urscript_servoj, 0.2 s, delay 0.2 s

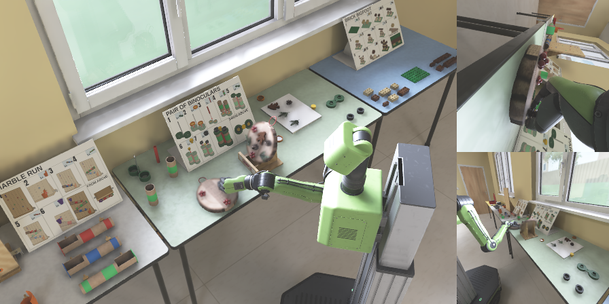R joints -4 22 114 -38 -49, 551 -308 34, 65 -63 -42, 72 70 6, 12, tips 14 28 124, 15 65 126, 7 45 63, -10 43 56. Torso joints 556. Base. Camera 151 917 1480, 20 -68 -70, -97 -23 -6
servoj([-0.0741, 0.3758, 1.9836, -0.6546, -0.8575])
rq_move(222)
set_thumb([0.014, 0.028, 0.124])
set_index([0.015, 0.065, 0.126])
set_middle([0.007, 0.045, 0.063])
set_ring([-0.010, 0.043, 0.056])
set_torso([0.556])
set_base([0.000, 0.000, 0.0000])

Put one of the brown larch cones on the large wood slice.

servoj([-0.0733, 0.3780, 1.9876, -0.6594, -0.8554])
rq_move(197)
set_thumb([0.014, 0.020, 0.124])
set_index([0.015, 0.073, 0.126])
set_middle([0.007, 0.044, 0.066])
set_ring([-0.010, 0.042, 0.058])
set_base([0.000, 0.000, -0.0004])
